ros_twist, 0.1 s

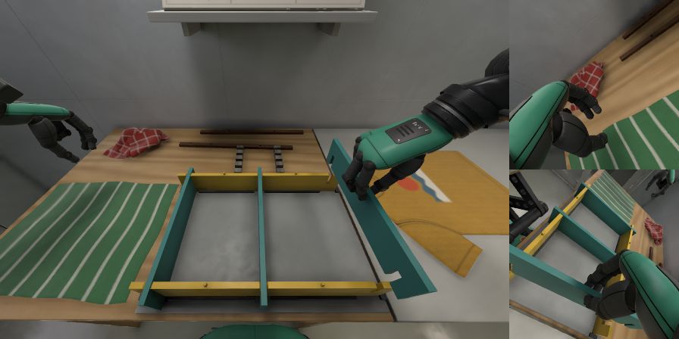R 385 -205 950, 1 -7 -100, 1 100 -7, 5, tips 15 36 124, 24 55 126, 7 57 125, -10 43 56, -22 42 51. L 501 405 951, 0 0 -100, -100 1 0, 30, tips 15 -24 125, 24 -69 125, 6 -69 126, -10 -40 66, -21 -39 59. Base. Head 0 31. Camera 193 0 1199, 70 0 -71, 0 -100 0

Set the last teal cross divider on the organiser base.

right_twist: {linear: {x: -0.001, y: -0.004, z: -0.050}, angular: {x: 0.00, y: 0.00, z: 0.00}}
right_gripper: {position: 0.000}
right_thumb: {thumb_x: 0.000, thumb_y: 0.000, thumb_z: 0.000}
right_index: {index_x: 0.000, index_y: 0.000, index_z: 0.000}
right_middle: {middle_x: 0.000, middle_y: 0.000, middle_z: 0.000}
right_ring: {ring_x: 0.000, ring_y: 0.000, ring_z: 0.000}
right_little: {little_x: 0.000, little_y: 0.000, little_z: 0.000}
left_twist: {linear: {x: 0.000, y: 0.000, z: 0.000}, angular: {x: 0.00, y: 0.00, z: 0.00}}
left_gripper: {position: 0.030}
left_thumb: {thumb_x: 0.000, thumb_y: 0.000, thumb_z: 0.000}
left_index: {index_x: 0.000, index_y: 0.000, index_z: 0.000}
left_middle: {middle_x: 0.000, middle_y: 0.000, middle_z: 0.000}
left_ring: {ring_x: 0.000, ring_y: 0.000, ring_z: 0.000}
left_little: {little_x: 0.000, little_y: 0.000, little_z: 0.000}
cmd_vel: {linear: {x: 0.000, y: 0.000}, angular: {z: 0.00}}
head: {pan: 0.00, tilt: 0.00}
